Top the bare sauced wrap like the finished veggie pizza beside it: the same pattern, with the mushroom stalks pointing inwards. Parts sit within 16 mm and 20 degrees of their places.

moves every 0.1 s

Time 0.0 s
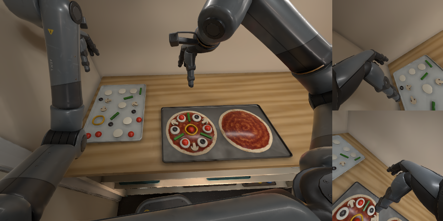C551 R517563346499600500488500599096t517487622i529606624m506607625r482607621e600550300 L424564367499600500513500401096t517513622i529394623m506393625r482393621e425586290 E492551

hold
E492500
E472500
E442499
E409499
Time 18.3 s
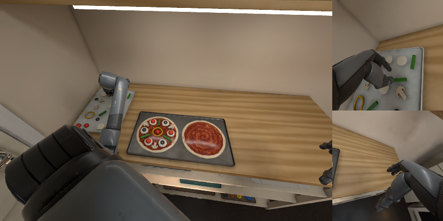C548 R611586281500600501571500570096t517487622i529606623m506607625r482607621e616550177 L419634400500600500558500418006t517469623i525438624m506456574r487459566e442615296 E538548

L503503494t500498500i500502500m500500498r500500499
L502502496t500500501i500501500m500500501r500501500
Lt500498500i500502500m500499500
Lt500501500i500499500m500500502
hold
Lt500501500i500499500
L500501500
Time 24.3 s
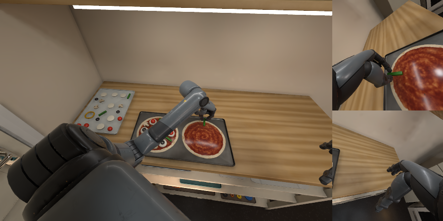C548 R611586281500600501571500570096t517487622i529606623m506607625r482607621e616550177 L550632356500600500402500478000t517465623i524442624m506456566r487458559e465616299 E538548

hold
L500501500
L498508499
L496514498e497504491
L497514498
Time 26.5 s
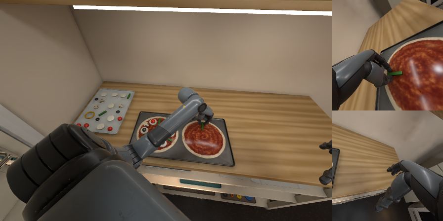C548 R611586281500600501571500570096t517487622i529606623m506607625r482607621e616550177 L549640356500600500402500478000t517465623i525441624m506456566r487458559e463618295 E538548

L500498500t500502500i500498500
L500496500t500503500i500497500
L500493500t500507500i501494500m500500501r500500501
L500490500t500513501i501488501m500500505r500501504
L499488500t500513501i501488501m500500506r500501505
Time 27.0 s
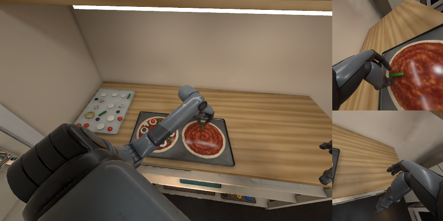C548 R611586281500600501571500570096t517487622i529606623m506607625r482607621e616550177 L549637356500600500402500478015t517475623i525432625m506456569r487459561e463617296 E538548

L498487501m500500506r500501505
L495488501500498500500i500496500m500500504r500501504
L487491504500495500500i500498500
L478493507500493500500
L468494509500491500500r500500501
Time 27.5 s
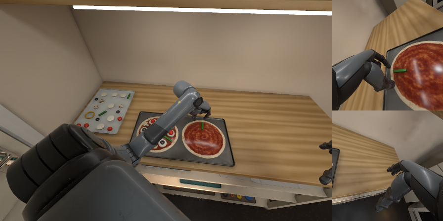C548 R611586281500600501571500570096t517487622i529606623m506607625r482607621e616550177 L542631358500600500405500470024t517482624i526426625m506456574r487460566e461618296 E538548

L460495512500488500500
L452497515500486500500
L445499516500484501500e479504484
L441500517500483501500e479504483
L439501518500482500500e479502484
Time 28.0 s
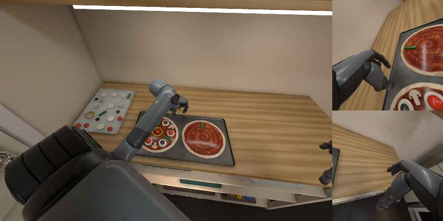C548 R611586281500600501571500570096t517487622i529606623m506607625r482607621e616550177 L513630366500600501417501444024t517482624i526425625m506456574r487460567e449620288 E538548

L439501518500482500500e480501486
L439500518499482501500e483499488
L439500518499482501500e485499490
L439500518500482501500e486498491
L439501518500483501500e487498493
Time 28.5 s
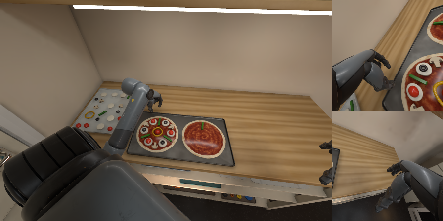C548 R611586281500600501571500570096t517487622i529606623m506607625r482607621e616550177 L479630376500600500441500420024t517482624i526425625m506456574r487460567e440620282 E538548

L439501518500482501500
L439501518500482500500
L439500518500482500500
L440500518500482501500
L440501518500482501500
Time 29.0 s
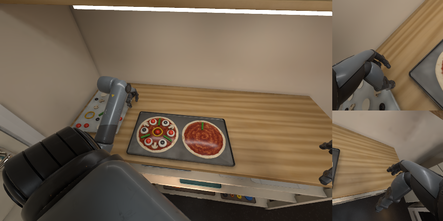C548 R611586281500600501571500570096t517487622i529606623m506607625r482607621e616550177 L446630386500600500471500404024t517482624i526425625m506456574r487460567e434618282 E538548

L439500518500482501500
L439500518500482501500
L439500518501482501500
L440501517501483501500
L445501516500484501500
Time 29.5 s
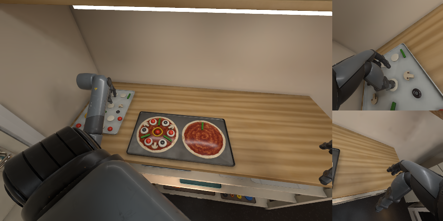C548 R611586281500600501571500570096t517487622i529606623m506607625r482607621e616550177 L412630396500600500504500400024t517482624i526425625m506456574r487460567e428613289 E538548

L450502515500485501500
L457503513500487501500
L465505511501489501500
L474506509501492501500
L482506506500494501500
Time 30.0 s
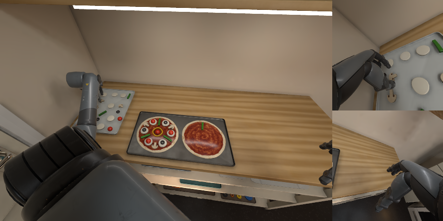C548 R611586281500600501571500570096t517487622i529606623m506607625r482607621e616550177 L393632402500600500524500403024t517482624i526425625m506456574r487460567e425608296 E538548

L490506503500496500500
L497505501500498500500
L500503500
hold
hold
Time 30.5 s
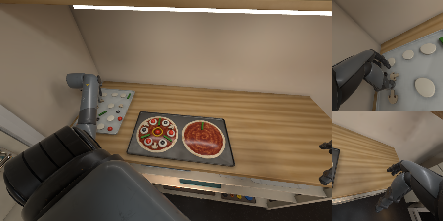C548 R611586281500600501571500570096t517487622i529606623m506607625r482607621e616550177 L391634402500600500527500404024t517482624i526425625m506456574r487460567e425608297 E538548

L500507500501497500500
L499513501501494500500
L500514500
L500511500
L500508500
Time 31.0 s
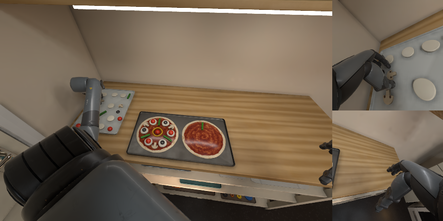C548 R611586281500600501571500570096t517487622i529606623m506607625r482607621e616550177 L391640402500600500532500405024t517482624i526426625m506456574r487460567e426609296 E538548

L500506500
hold
L500504500499499500500
Lt500501500
hold
